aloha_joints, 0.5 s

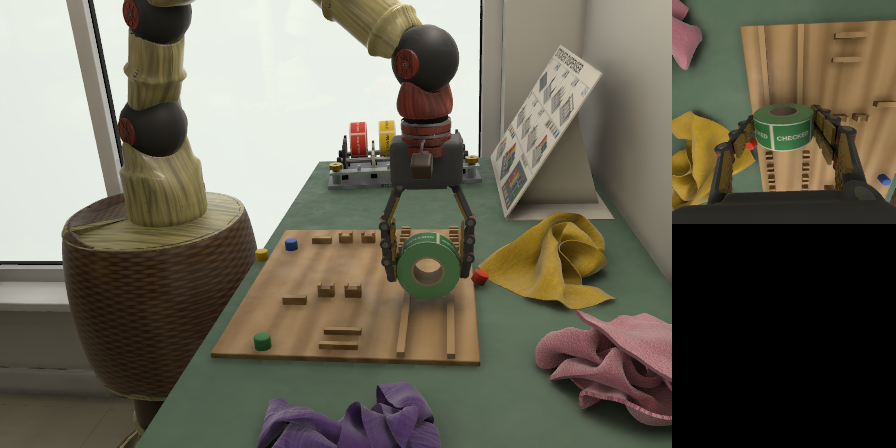R joints 28 20 25 78 0 57 -123, 595 -298 68, 0 0 -100, -100 -9 0, 85. Torso joints 91. Camera 690 -1101 450, -25 90 -36, 97 24 -7
[0.485, 0.351, 0.438, 1.361, -0.003, 0.988, -2.143, 0.64, 0.091]

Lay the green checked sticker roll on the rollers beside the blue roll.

[0.344, 0.213, 0.441, 1.467, -0.006, 1.012, -2.240, 0.60, 0.091]
